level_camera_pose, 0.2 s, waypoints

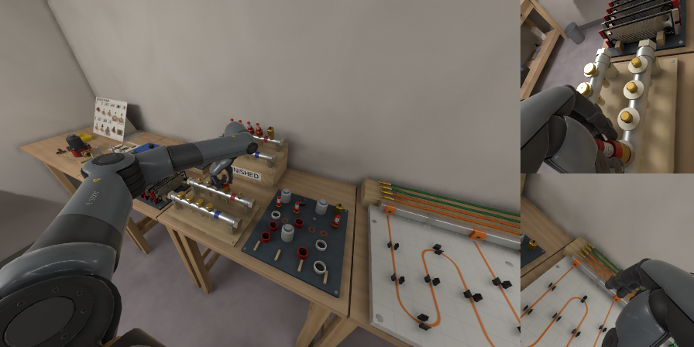R 470 177 101, 0 100 -1, 38 1 93, 96, tips 17 -13 122, 29 106 123, 6 107 125, -18 107 121. L -146 449 565, 19 98 6, 94 -20 28, 21, tips 17 -27 124, 25 -64 125, 6 -65 125, -13 -40 67. Base. Head 22 36. Camera 580, 0 58 81, 100 0 0
R617544275500600499538501593096t500500500i500500500m500500500r500500500 L464612391519598506594480528021t500500500i500500500m500500500r500500500 B500500500 E500500

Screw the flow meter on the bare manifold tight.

L464612391519598505594480527005t500501500i499505500m500506500r500500499
